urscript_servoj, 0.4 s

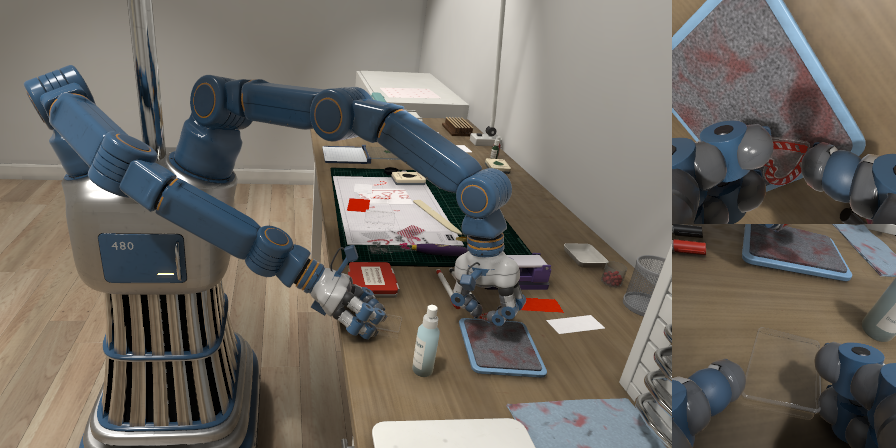R joints -27 106 43 47 17 -4 -12, 463 472 776, 29 86 -42, 95 -23 19, 39, tips 0 -33 115, 15 26 117, -16 31 118. L joints 43 62 -10 33 -5 58 7, 497 671 804, 15 16 -98, -60 -77 -22, 17, tips 0 21 108, 15 -15 107, -16 -22 111. Torso joints 108. Camera 1245 309 1345, -89 10 -44, 8 99 5
servoj([-0.4733, 1.8468, 0.7586, 0.8264, 0.2948, -0.0736, -0.2033]) # right
rq_move(167) # right
set_thumb([0.000, -0.033, 0.115]) # right
set_index([0.015, 0.026, 0.117]) # right
set_middle([-0.016, 0.031, 0.118]) # right
servoj([0.7476, 1.0819, -0.1725, 0.5797, -0.0934, 1.0107, 0.1170]) # left
rq_move(218) # left
set_thumb([0.000, 0.021, 0.108]) # left
set_index([0.015, -0.015, 0.107]) # left
set_middle([-0.016, -0.022, 0.111]) # left
set_torso([0.108])

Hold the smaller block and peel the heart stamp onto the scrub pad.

servoj([-0.4729, 1.8475, 0.7598, 0.8263, 0.2940, -0.0735, -0.2037]) # right
rq_move(200) # right
set_thumb([0.000, -0.030, 0.115]) # right
set_index([0.015, 0.027, 0.117]) # right
set_middle([-0.015, 0.025, 0.116]) # right
servoj([0.7615, 1.1162, -0.1698, 0.5750, -0.0918, 0.9537, 0.1103]) # left
rq_move(251) # left
set_thumb([0.000, 0.018, 0.106]) # left
set_index([0.015, -0.016, 0.107]) # left
set_middle([-0.014, -0.016, 0.107]) # left
